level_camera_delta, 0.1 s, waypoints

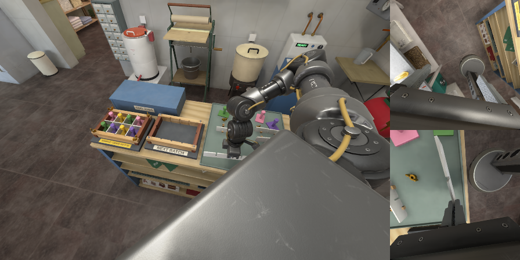R 165 638 333, 0 100 0, -12 0 -99, 3. L -603 248 -64, 0 100 0, 81 0 59, 110. Base. Head -36 53. Camera 1607, 0 80 61, 100 0 0

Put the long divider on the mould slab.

R398481570500500499497 L499501501 B499500500 E502500
